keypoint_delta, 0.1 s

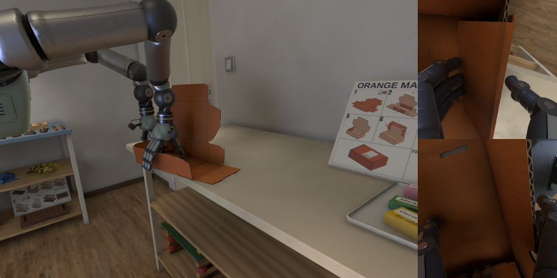R -182 301 903, -9 99 -5, -80 -10 -58, 126, tips 0 -76 144, 23 74 147, 0 74 147, -23 73 147. L -253 287 1033, 4 100 0, -74 3 67, 57, tips 0 35 146, 23 -43 147, 0 -40 145, -23 -39 146. Base. Camera 326, -2 24 97, 100 7 0

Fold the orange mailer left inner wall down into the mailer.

R503505500498503495497496498t500502501i500500500m500500500r500501500 L500510502511498485474502518t500482500i500516499m500509501r500509502 B500500500
